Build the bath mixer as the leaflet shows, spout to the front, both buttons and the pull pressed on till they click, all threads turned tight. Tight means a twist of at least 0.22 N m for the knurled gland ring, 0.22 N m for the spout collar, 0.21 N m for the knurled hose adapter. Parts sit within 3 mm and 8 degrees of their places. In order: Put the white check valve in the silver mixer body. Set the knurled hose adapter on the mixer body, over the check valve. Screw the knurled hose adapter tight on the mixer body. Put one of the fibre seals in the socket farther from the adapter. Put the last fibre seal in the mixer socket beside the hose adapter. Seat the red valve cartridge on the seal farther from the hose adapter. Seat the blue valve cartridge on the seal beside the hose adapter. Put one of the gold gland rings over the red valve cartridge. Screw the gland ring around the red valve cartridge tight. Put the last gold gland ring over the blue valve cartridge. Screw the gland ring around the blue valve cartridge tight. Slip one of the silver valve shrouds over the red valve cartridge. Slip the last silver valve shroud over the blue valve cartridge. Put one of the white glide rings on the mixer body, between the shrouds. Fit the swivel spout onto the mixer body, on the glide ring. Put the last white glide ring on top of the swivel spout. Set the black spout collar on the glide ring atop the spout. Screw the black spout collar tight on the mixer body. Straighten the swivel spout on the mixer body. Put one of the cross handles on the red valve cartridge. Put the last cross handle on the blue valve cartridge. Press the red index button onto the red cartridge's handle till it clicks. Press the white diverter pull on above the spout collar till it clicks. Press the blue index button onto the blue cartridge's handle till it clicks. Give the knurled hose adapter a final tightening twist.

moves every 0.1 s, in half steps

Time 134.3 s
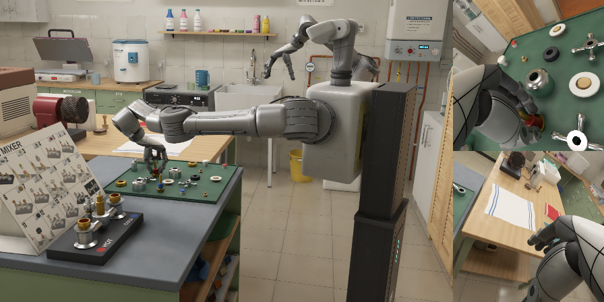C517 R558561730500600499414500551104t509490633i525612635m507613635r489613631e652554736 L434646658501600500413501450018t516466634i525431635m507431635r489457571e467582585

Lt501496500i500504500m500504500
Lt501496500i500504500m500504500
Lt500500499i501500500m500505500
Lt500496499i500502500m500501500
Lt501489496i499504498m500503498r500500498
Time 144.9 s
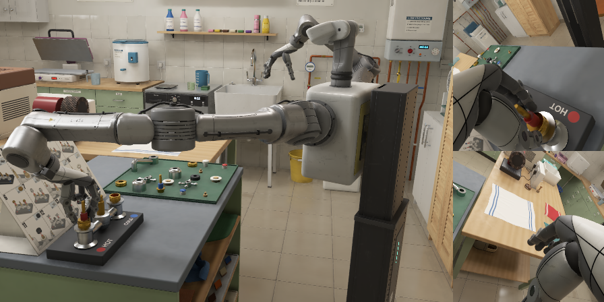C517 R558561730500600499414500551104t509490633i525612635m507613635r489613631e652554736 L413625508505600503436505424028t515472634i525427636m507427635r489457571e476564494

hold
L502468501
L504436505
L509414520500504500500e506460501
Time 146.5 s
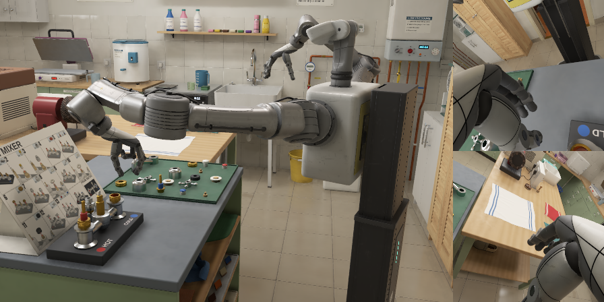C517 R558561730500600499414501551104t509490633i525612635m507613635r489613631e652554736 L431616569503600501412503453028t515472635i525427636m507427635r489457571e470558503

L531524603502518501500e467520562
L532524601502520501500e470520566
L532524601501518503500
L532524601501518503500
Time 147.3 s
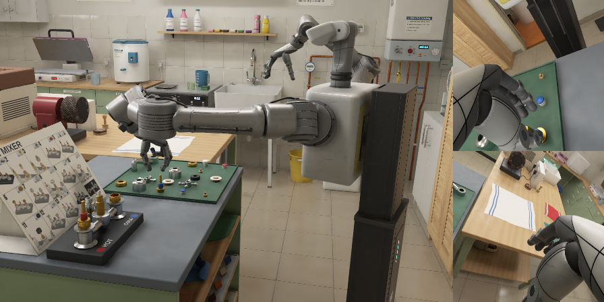C517 R558561730500600499414501551104t509490633i525612635m507613635r489613631e652554736 L444628613501600500402501479028t515472635i525427636m507427635r489457571e459567535

L520518556502510501500
L511510528
L504502505502502501500
hold
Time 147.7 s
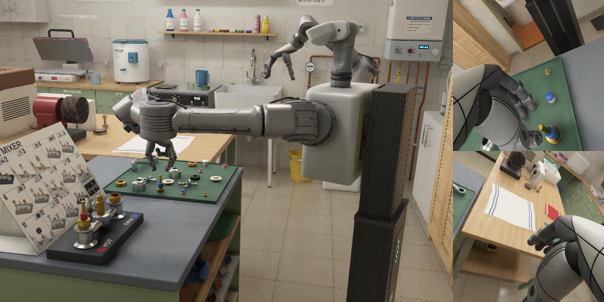C517 R558561730500600499414500551104t509490633i525612635m507613635r489613631e652554736 L445630619501600500401501483028t515472635i525427636m507427635r489457571e459570543

L500498496
hold
hold
hold
L500500496
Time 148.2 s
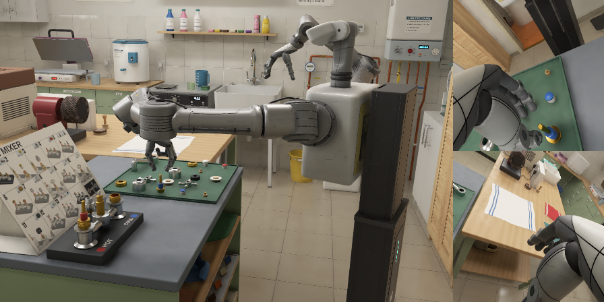C517 R558561730500600499414501551104t509490633i525612635m507613635r489613631e652554736 L445630619501600500401501483028t515472635i525427636m507427635r489457571e459570543

hold
hold
hold
L500524496
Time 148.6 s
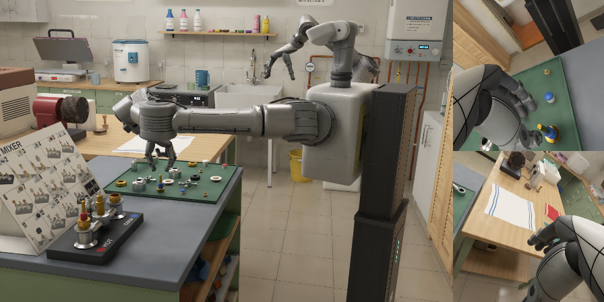C517 R558561730500600499414500551104t509490633i525612635m507613635r489613631e652554736 L445630619500600500401500483028t515472635i525427636m507427635r489457571e459570542

L500550496
L500562496e500528512
L499558497
L500544496
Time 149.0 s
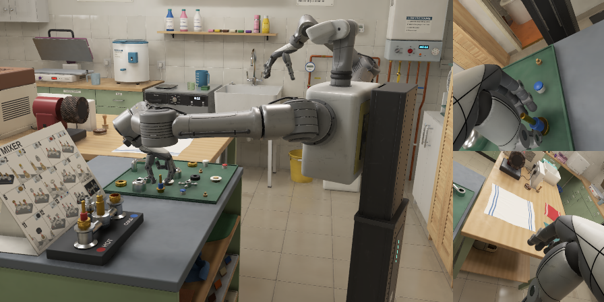C517 R558561730500600499414500551104t509490633i525612635m507613635r489613631e652554736 L445643619501600500401501483028t515472635i525427636m507427635r489457571e459575543

L502530497
L501512498
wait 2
Lt500497500i500502500m500501500
Lt501494500i500506500m500504500
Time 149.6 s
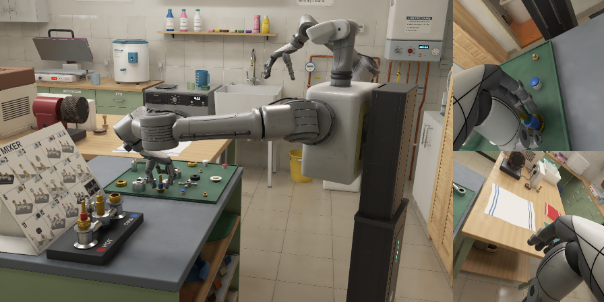C517 R558561730500600499414500551104t509490633i525612635m507613635r489613631e652554736 L445646619501600500401501483027t515471635i525427636m507428635r489457571e459578544

Lm500505500
Lt501495500i500506500m500505500
Lt501495500i500506500m500505500
Lt500499500i500506500m500499500
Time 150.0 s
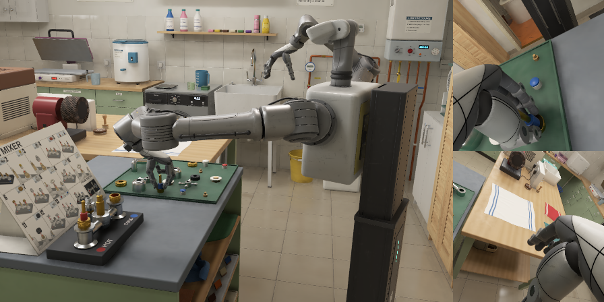C517 R558561730500600499414500551104t509490633i525612635m507613635r489613631e652554736 L445646619501600500401501483015t516465635i526435636m507432636r489457571e459577544

Li500506500
Lt501495499i500502499m500502499
Lt501489497i499504498m500506499r500499498
Lt501489497r500500497
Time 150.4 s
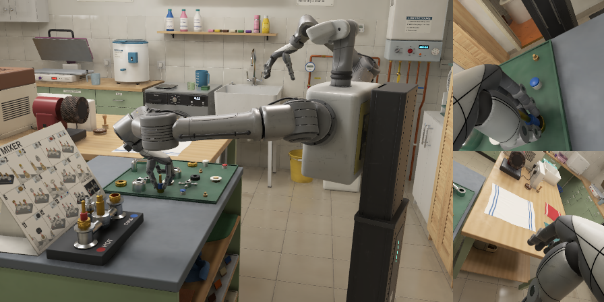C517 R558561730500600499414500551104t509490633i525612635m507613635r489613631e652554736 L445646619501600500401501483012t516464635i526436636m507434635r489457571e459578544

L502496497t501491498i499506498r500500497
L502484497t501490497i498508497r500500497
L501472498t501489497i498508497m499504498r500500497
L501466498t501488496i498508497r500500497
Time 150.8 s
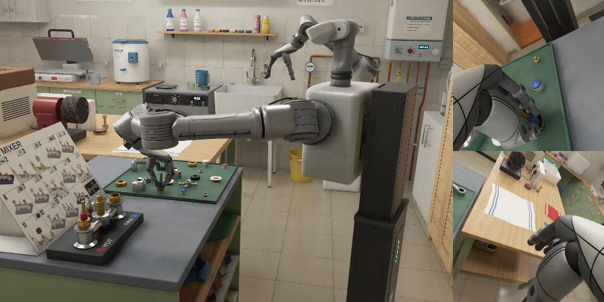C517 R558561730500600499414500551104t509490633i525612635m507613635r489613631e652554736 L445643619500600500401501483010t516462634i526437636m507435635r489456567e459576543

L501468498t501488497m500505498r500500497
L501480498t501488496m500504498r500499497
L502492497t501489496r500499497
Lt501489496r500499497
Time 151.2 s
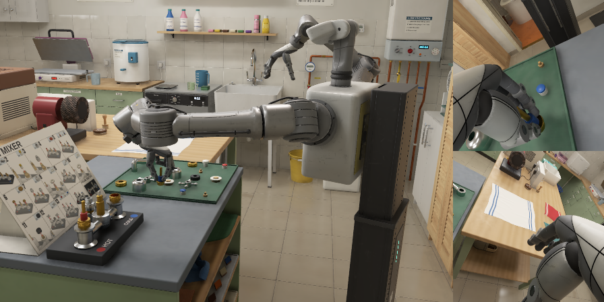C517 R558561730500600499414500551104t509490633i525612635m507613635r489613631e652554736 L445639619500600500401500483010t516462634i526437635m506436635r489456563e459574543

Lt501489496r500499498
L502494497t500489497
L500474493500498500500t500489497r500498499
L494452480t500489497e499472486
